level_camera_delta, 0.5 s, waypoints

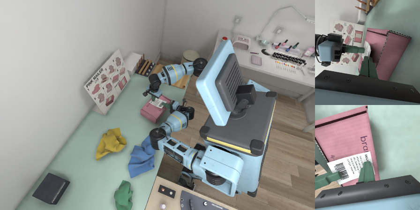R 42 955 704, 1 100 0, -83 1 56, 0. L 120 951 658, -80 31 52, 26 95 -17, 0. Base. Camera 1037, 6 82 56, 100 -8 0

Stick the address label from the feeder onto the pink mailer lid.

R500506500500499500500 L510496494500500500508 B500500500
